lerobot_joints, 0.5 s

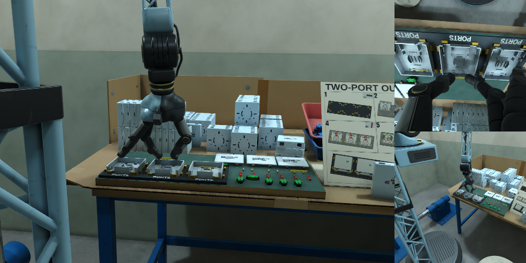R joints -20 73 -9 122 -19 -29 -75, 535 100 75, 22 9 -97, -36 93 0, 21, tips 0 -24 175, 30 117 164, 0 21 178, -30 117 164. Torso joints 798. Base. Camera -257 -421 339, 86 46 -21, 47 -88 1
{"j1.pos": -19.9, "j2.pos": 72.6, "j3.pos": -8.8, "j4.pos": 121.7, "j5.pos": -19.0, "j6.pos": -29.4, "j7.pos": -75.3, "grip.pos": 14, "thumb_x.pos": 0.0, "thumb_y.pos": -23.8, "thumb_z.pos": 175.4, "index_x.pos": 30.3, "index_y.pos": 116.7, "index_z.pos": 164.0, "middle_x.pos": 0.0, "middle_y.pos": 20.6, "middle_z.pos": 178.1, "ring_x.pos": -30.3, "ring_y.pos": 117.1, "ring_z.pos": 163.6, "t1.pos": 798.0, "forward.pos": 0.0, "left.pos": 0.0, "turn_left.pos": 0.0}

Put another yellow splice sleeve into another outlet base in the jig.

{"j1.pos": -19.4, "j2.pos": 73.7, "j3.pos": -8.5, "j4.pos": 120.7, "j5.pos": -19.2, "j6.pos": -29.0, "j7.pos": -74.9, "grip.pos": 4, "thumb_x.pos": 0.0, "thumb_y.pos": -22.0, "thumb_z.pos": 174.7, "index_x.pos": 30.3, "index_y.pos": 117.8, "index_z.pos": 163.0, "middle_x.pos": 0.0, "middle_y.pos": 17.5, "middle_z.pos": 177.0, "ring_x.pos": -30.3, "ring_y.pos": 118.6, "ring_z.pos": 162.7, "t1.pos": 798.0, "forward.pos": 0.1, "left.pos": 0.0, "turn_left.pos": 0.0}
